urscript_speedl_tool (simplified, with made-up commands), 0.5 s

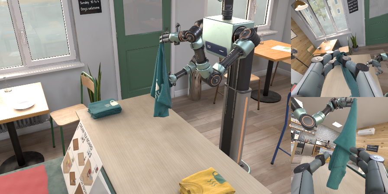R 132 759 1815, -5 -36 -93, -94 -29 17, 50, tips 0 -35 145, 12 33 147, -12 33 147. L 90 403 1617, -67 29 68, 74 38 56, 0, tips 0 5 146, 12 -6 148, -12 -3 146. Base. Camera 1035, -2 43 90, 100 4 0

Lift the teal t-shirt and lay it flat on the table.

right: speedl(in_tool([0.009, -0.013, 0.003, -0.16, -0.01, 0.36]), a=5)
right: rq_move(152)
right: set_thumb([0.000, 0.000, 0.000])
right: set_index([0.000, 0.000, 0.000])
right: set_middle([0.000, 0.000, 0.000])
left: speedl(in_tool([0.007, -0.003, 0.018, 0.04, 0.00, -0.03]), a=5)
left: rq_move(255)
left: set_thumb([0.000, 0.000, 0.000])
left: set_index([0.000, 0.000, 0.000])
left: set_middle([0.000, 0.000, 0.000])
set_base([0.000, 0.000, 0.000])
